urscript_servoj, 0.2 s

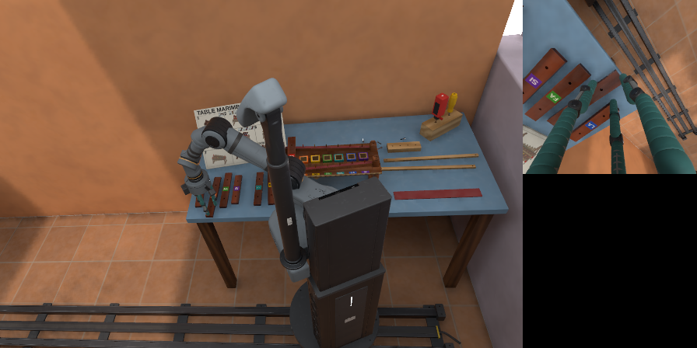R joints -28 -25 49 95 -10 43 -31, 440 397 44, -1 0 -100, -95 32 1, 54. Torso joints 745. Base. Camera -670 317 1329, 68 -11 -73, -32 -94 -15
servoj([-0.4903, -0.4308, 0.8517, 1.6507, -0.1790, 0.7537, -0.5356])
rq_move(148)
set_torso([0.745])
set_base([0.000, 0.000, 0.0000])

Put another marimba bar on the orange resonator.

servoj([-0.4354, -0.4162, 0.8553, 1.5888, -0.2059, 0.8181, -0.8076])
rq_move(144)
